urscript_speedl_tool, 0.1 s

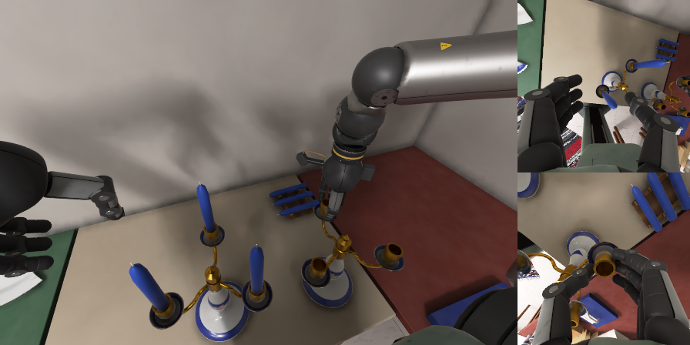R 171 408 349, 0 100 0, 30 1 95, 27, tips 0 -22 145, 23 20 146, 0 23 147, -23 20 146. L -214 218 155, 1 94 34, 89 -17 42, 64, tips 0 42 145, 23 -40 147, 0 -40 147, -23 -40 147. Base. Camera 620, 0 66 75, 100 0 0

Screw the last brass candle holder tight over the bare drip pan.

speedl(in_tool([0.000, 0.000, 0.000, 0.00, 0.00, 0.00]), a=5) # right
rq_move(234) # right
set_thumb([0.000, -0.069, -0.009]) # right
set_index([0.000, 0.091, 0.000]) # right
set_middle([0.000, -0.030, -0.005]) # right
set_ring([0.000, 0.099, 0.001]) # right
speedl(in_tool([0.000, 0.000, 0.000, 0.00, 0.00, 0.00]), a=5) # left
rq_move(125) # left
set_thumb([0.000, 0.000, 0.000]) # left
set_index([0.000, 0.000, 0.000]) # left
set_middle([0.000, 0.000, 0.000]) # left
set_ring([0.000, 0.000, 0.000]) # left
set_base([0.000, 0.000, 0.00])
